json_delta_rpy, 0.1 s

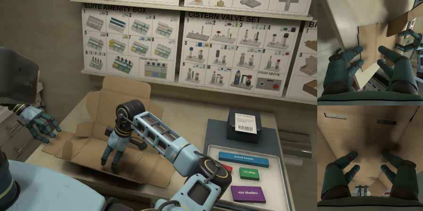R 481 13 24, 1 34 -94, -100 1 0, 53, tips 19 -35 131, 19 34 131, -19 35 131, -19 -34 131. L 530 279 29, -8 -76 -65, -7 -64 76, 33, tips 19 25 131, 19 -24 131, -19 -23 131, -19 25 131. Base. Camera -146 -289 690, 82 18 -55, 23 -97 2

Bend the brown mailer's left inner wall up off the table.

{"right": {"position": {"x": -0.2, "y": 0.4, "z": 0.1}, "grip": 0.34}, "left": {"position": {"x": -0.5, "y": -1.8, "z": 0.8}, "grip": 0.32, "index": {"index_x": 0.0, "index_y": -1.3, "index_z": 0.0}}}
